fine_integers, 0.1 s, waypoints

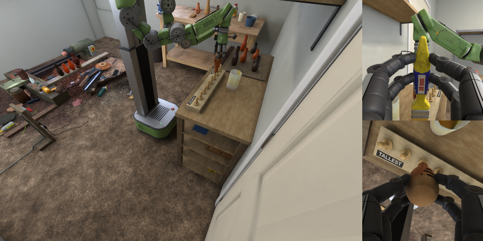R 576 77 1028, 0 2 -100, 50 -86 -1, 32, tips 19 -24 146, 18 24 146, -18 23 145, -18 -24 146. L 500 257 1151, 35 -89 29, -93 -36 1, 15, tips 18 15 146, 18 -16 146, -18 -18 145, -18 16 146. Base. Camera 841 -971 1514, -31 59 -75, 88 48 1
57567,7700,102762,-30187,-8126,-119,3240,1850,-2406,14563,1842,2434,14576,-1842,2270,14524,-1842,-2384,14589,50019,25722,115103,12136,-8179,16303,1534,1833,1487,14628,1842,-1647,14610,-1842,-1827,14513,-1842,1612,14584,0,0,0

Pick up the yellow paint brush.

57641,7655,102800,-30111,-7943,-152,1719,1659,695,13069,2742,-1966,12174,-1042,-1933,12024,-942,1815,12389,50088,25671,115106,12324,-8209,16302,111,1755,-1504,13030,1942,2555,12010,-1742,2376,11859,-1742,-2587,11885,80,-19,-1
